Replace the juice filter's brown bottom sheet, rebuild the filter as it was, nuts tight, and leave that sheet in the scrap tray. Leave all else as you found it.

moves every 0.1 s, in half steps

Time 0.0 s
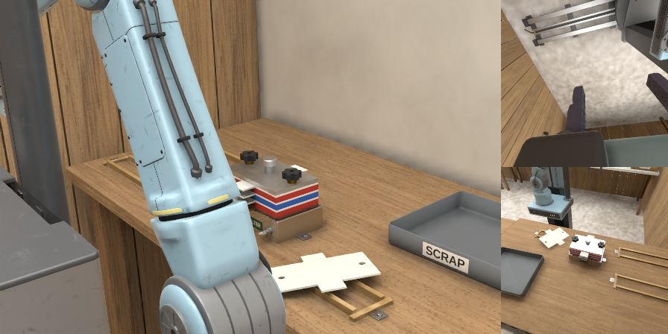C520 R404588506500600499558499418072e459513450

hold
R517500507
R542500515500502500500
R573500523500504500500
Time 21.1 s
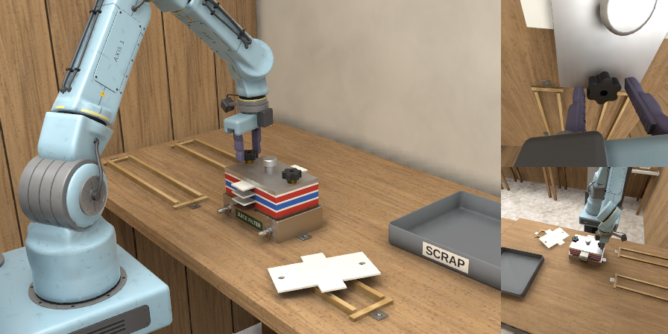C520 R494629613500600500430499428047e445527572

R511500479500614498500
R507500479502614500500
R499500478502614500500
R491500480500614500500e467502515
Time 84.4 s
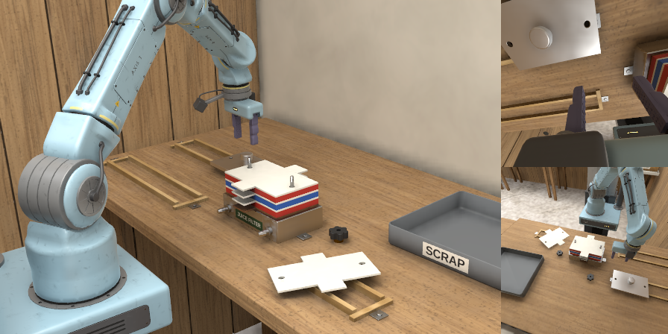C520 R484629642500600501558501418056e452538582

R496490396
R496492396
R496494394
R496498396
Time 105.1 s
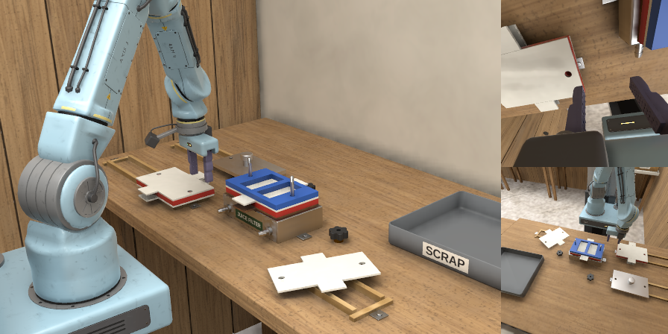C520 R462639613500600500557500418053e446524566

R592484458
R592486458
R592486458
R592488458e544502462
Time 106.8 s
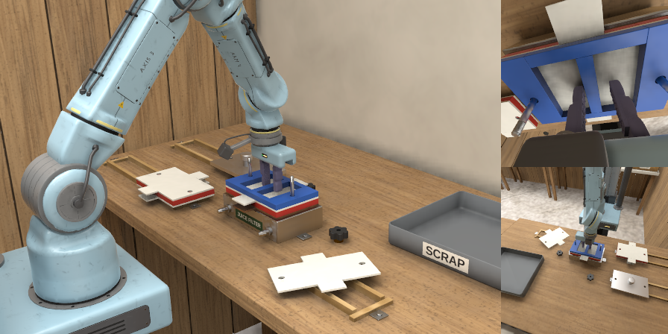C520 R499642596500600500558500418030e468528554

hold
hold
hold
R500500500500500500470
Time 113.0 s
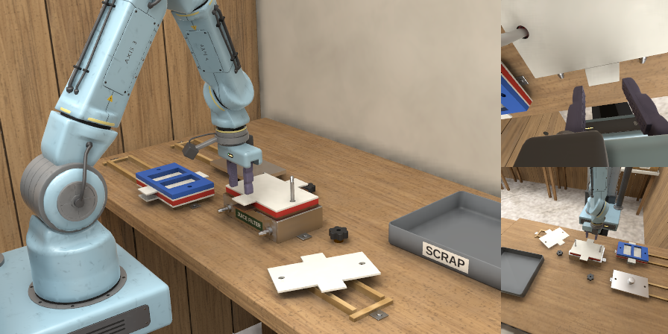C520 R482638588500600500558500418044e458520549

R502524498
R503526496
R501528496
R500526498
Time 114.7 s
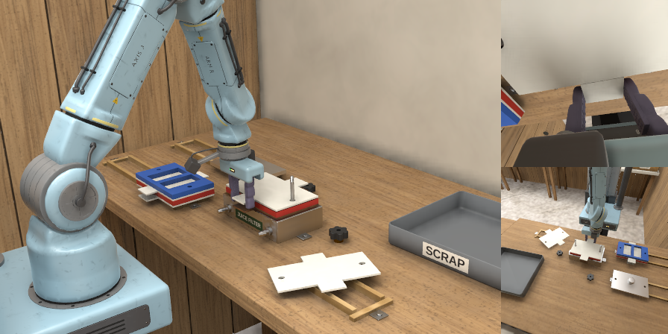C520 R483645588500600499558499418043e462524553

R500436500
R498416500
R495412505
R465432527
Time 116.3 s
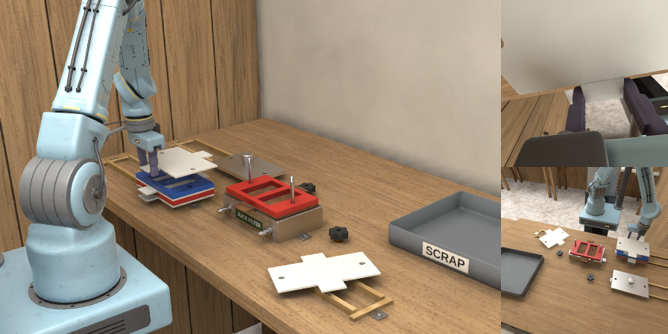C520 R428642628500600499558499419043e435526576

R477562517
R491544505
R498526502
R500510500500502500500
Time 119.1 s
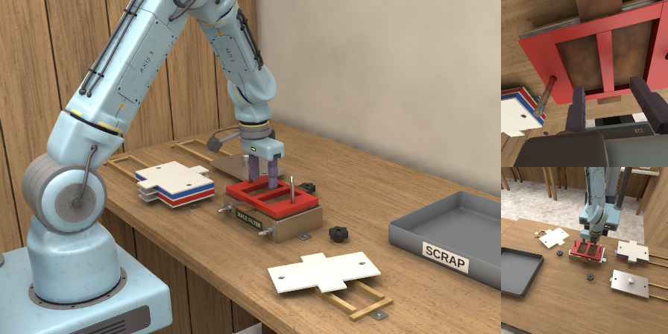C520 R495638598500600500557500418053e467526552

R540502480
R515502492
hold
hold
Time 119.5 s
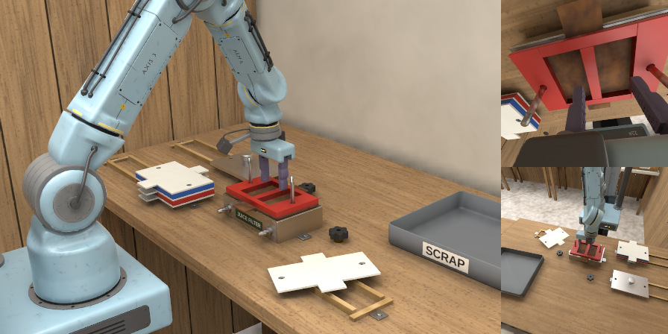C520 R499638596500600500557500418053e469527550

R500520498500498500477
R503536496
R505534497
R503518496
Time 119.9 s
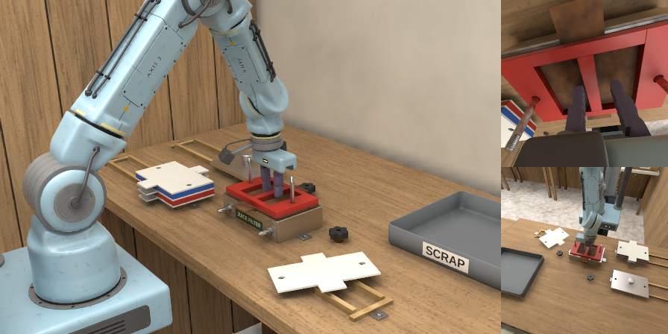C520 R499644596500600500558500419030e472530552

R500508498
hold
hold
hold
R500500500500500500470
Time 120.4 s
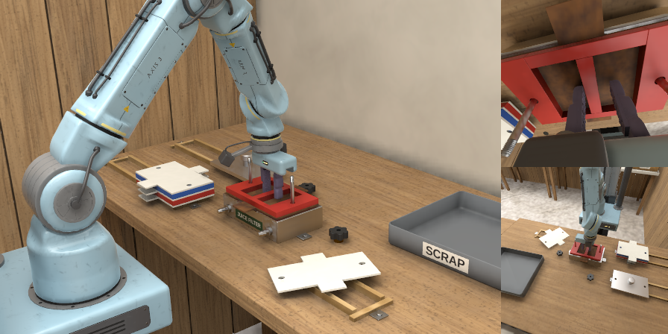C520 R499645596500600500558500419030e472530552

hold
hold
hold
hold
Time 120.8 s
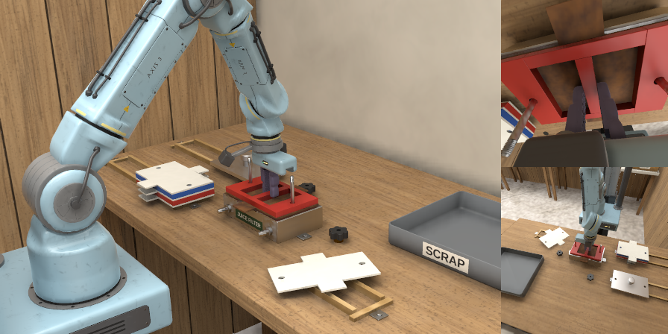C520 R499645596500600500558500419015e472530552

hold
R500488500
R500466498
R500446498
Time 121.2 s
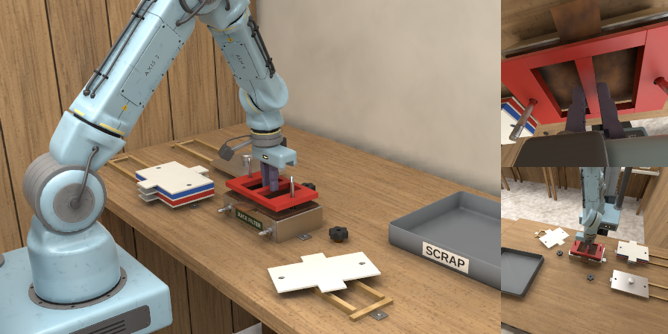C520 R500640595500600500558500419015e471529551

R500434500
R500428502
R500428500
R482438513
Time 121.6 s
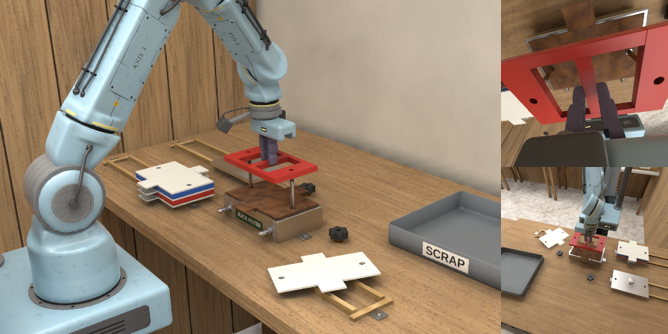C520 R499625596500600500558500419015e464522545

R449456539
R422476559e467488519
R411492565
R411502565
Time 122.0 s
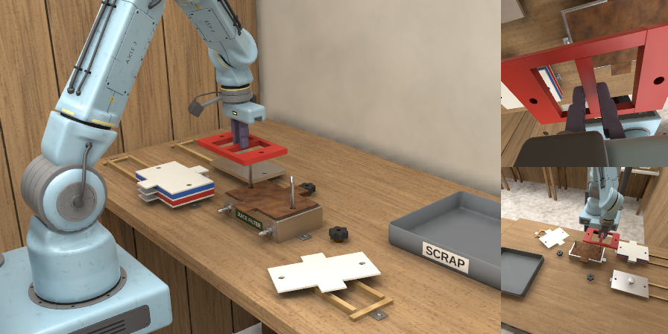C520 R482621608500600499558499419015e457519549

R411510567
R409516567
R411520567
R411526565
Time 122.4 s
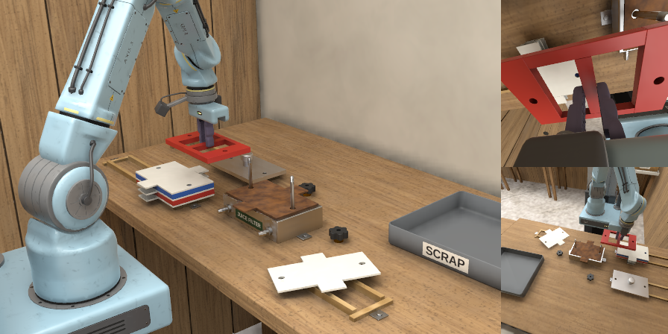C520 R463624622500600499558499419015e451521559

R413536565
R418548560
R425562555
R443566540
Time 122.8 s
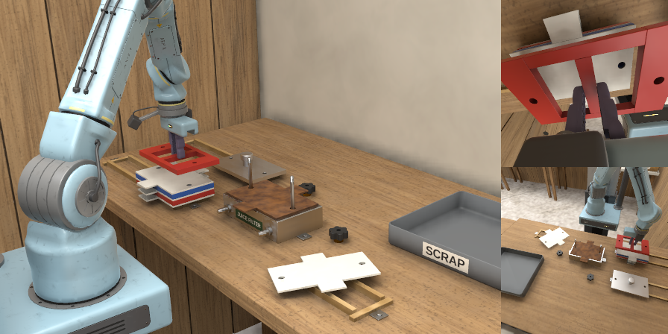C520 R446636634500600499558499419015e446528573

R466564525
R484554512
R495534503
R500516500
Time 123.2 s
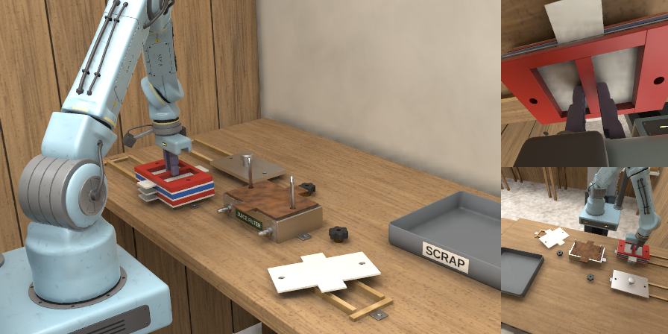C520 R442646637500600499558499419015e445535582

R500504500
hold
hold
R500504500500500500529
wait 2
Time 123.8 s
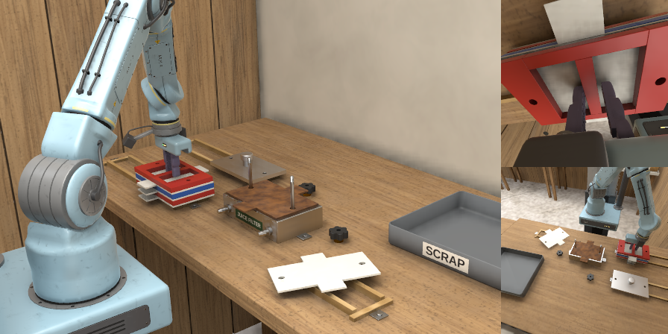C520 R442647637500600499558499419026e445535582

hold
hold
hold
R500492502e507498495
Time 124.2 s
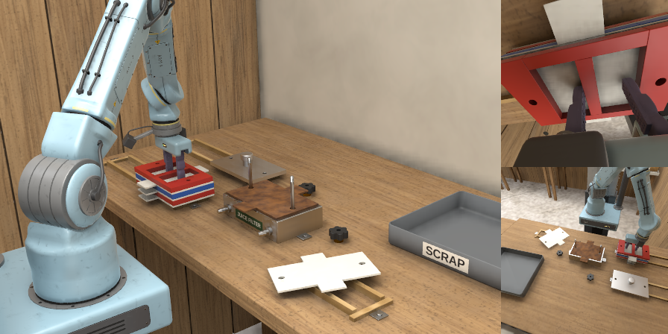C520 R442647637500600499558499419044e445535582

R497478504
R512472488
R535478457
R557488430
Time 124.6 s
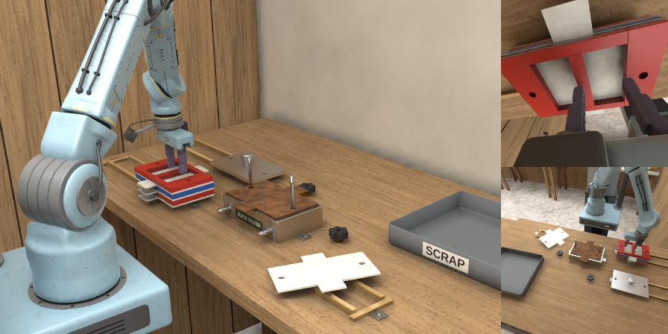C520 R446642633500600499558499419044e447531577

R565492417
R566494415
R568496415
R568498415
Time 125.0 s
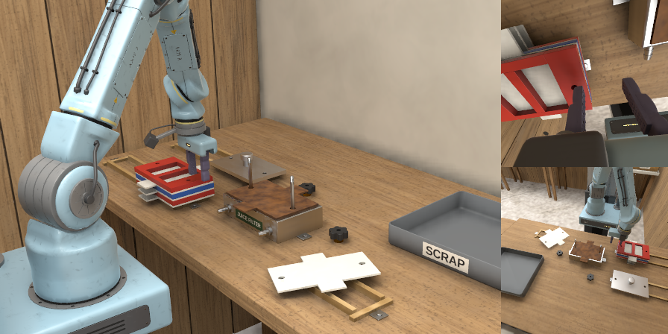C520 R460641615500600500558500419044e453526565

R565498417
R568500415
R568500415
R560502426
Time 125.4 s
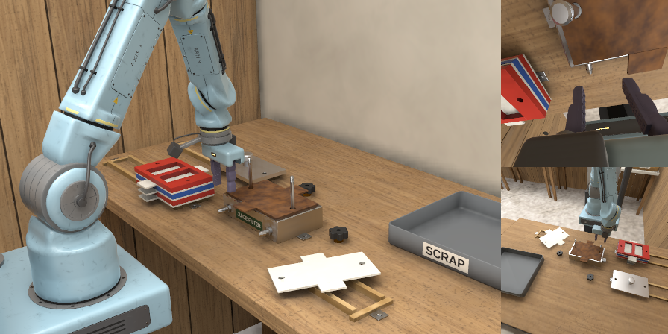C520 R475640597500600500558500419044e459522553

R548506441e526498460
R530506462
hold
R502500498
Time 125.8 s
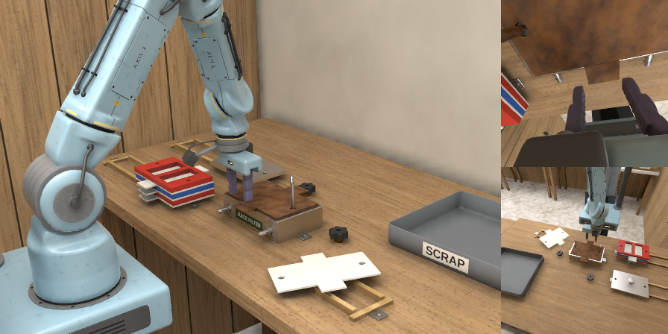C520 R482641588500600500558500419044e463522547

hold
hold
hold
R500508498500500500512
R500518498
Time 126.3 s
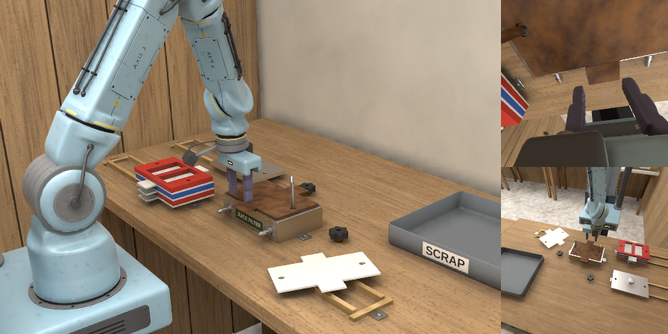C520 R482642588500600499558500419044e463523548

R503524496
R503526496
R503526496
R500522498
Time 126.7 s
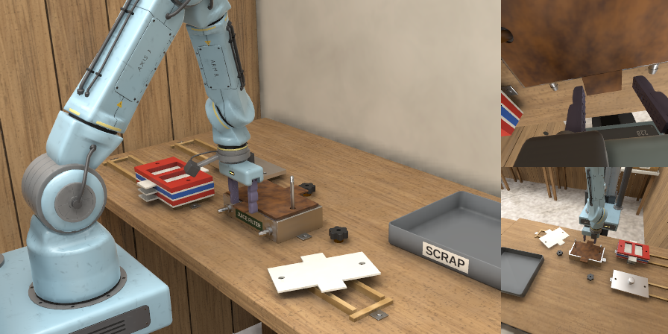C520 R482647588500600500558500419056e466525551

R500514498
hold
hold
hold
R500500500502500500460
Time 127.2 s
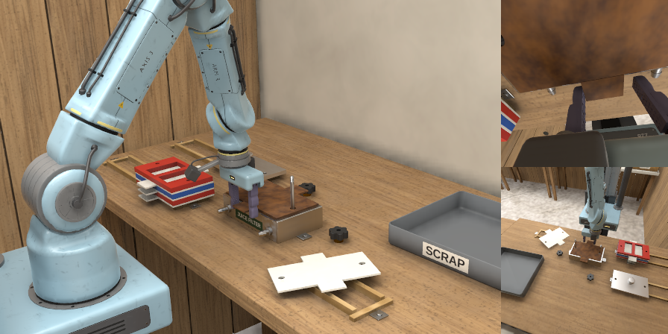C520 R482649587500600500558500419056e467526552

R500500500502500500460
R500500500500500500460
R500500500500502500460
R500500500500502500490
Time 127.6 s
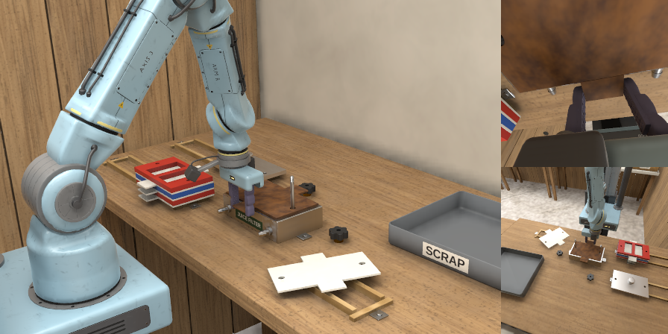C520 R482649587500600500558500418043e467526552

R500500500500500500490
R500486502500500500490
R500464500
R500442500
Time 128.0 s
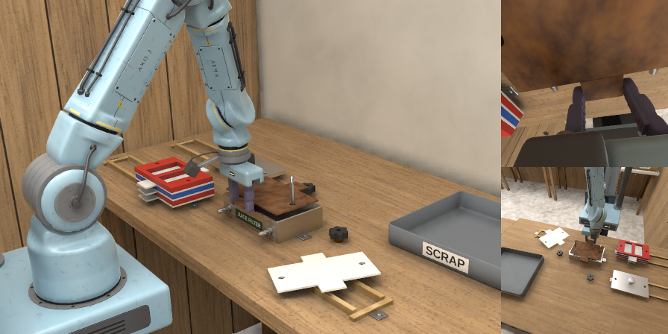C520 R482646587500600500557500418043e465524549

R500430500
R500424500
R500422500
R522438491
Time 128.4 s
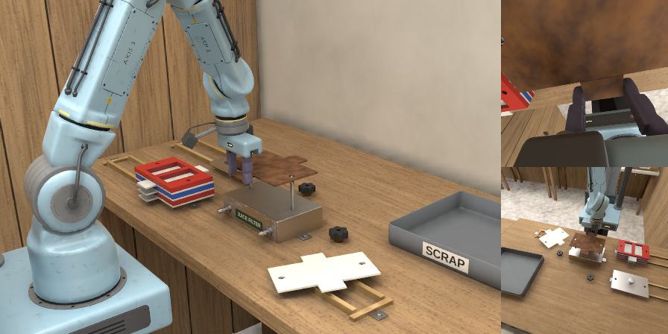C520 R482629587500600500557500418043e457517540

R561466473
R593488460
R602502455
R602510455
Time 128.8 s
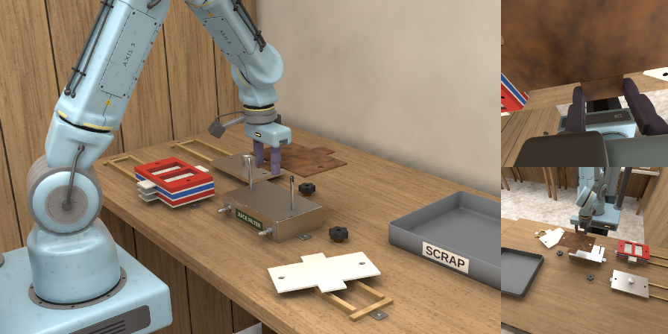C520 R499625580499600500558501418043e462518534

R604514453498500498500
R604516453e560532477
R604516455
R606518454
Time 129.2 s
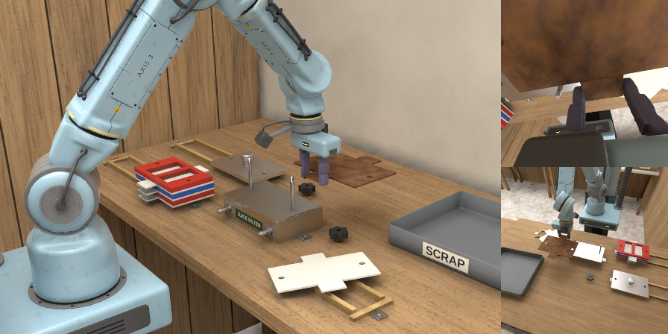C520 R522628571500600500558500418043e475525530

R602520455
R600520457
R600522457
R600524457
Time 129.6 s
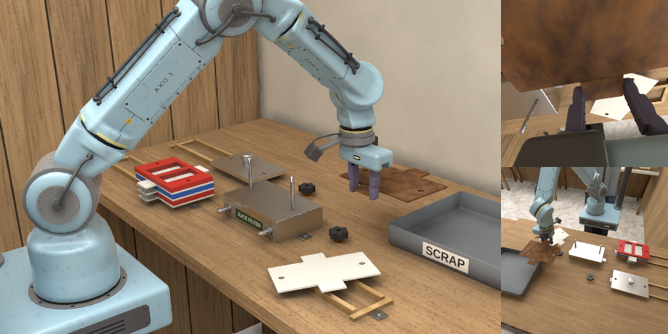C520 R544633561500600500558500418043e488535526

R602528455498500500500
R598532456
R598536456
R585538463
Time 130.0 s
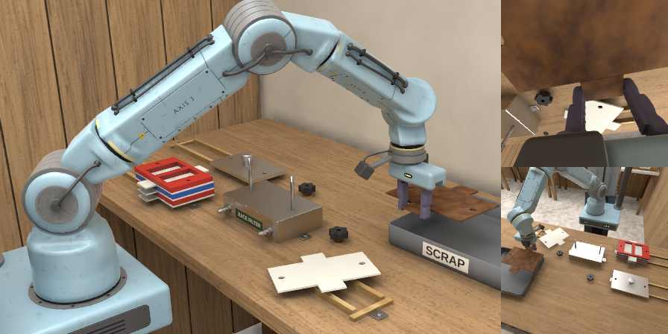C520 R564639553499600499558500418043e500551523

R561542473
R535534485
R515516496
hold
